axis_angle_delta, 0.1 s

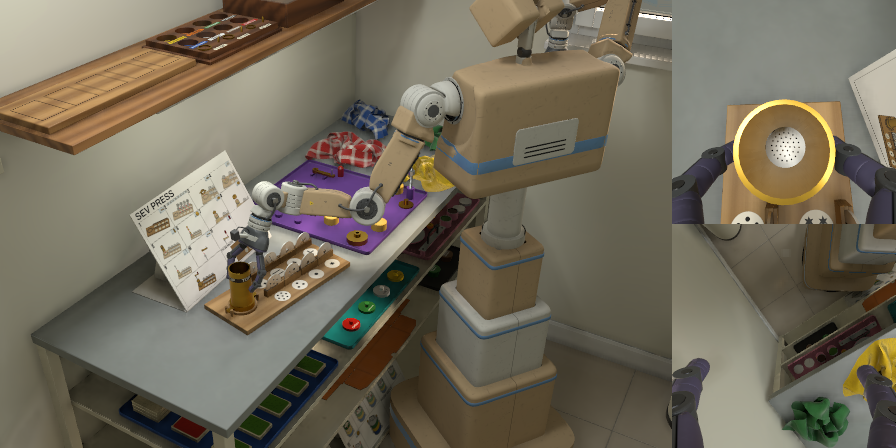R 360 -389 327, 0 0 -100, 0 100 0, 126, tips 0 -74 146, 0 74 147. L 56 779 99, -21 43 -88, 90 44 0, 67, tips 0 42 146, 0 -41 147. Base. Camera -1530 1181 1285, 78 -33 -53, -39 -92 0

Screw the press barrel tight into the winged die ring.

right position: 0.0 0.0 0.0; rotation: 0.55 -0.83 0.08 0.1
left position: 0.0 0.1 0.7; rotation: -0.91 -0.42 0.01 5.5; gripper: 6.7; thumb: 0.0 0.0 0.0
base: 0.0 0.0 0.0
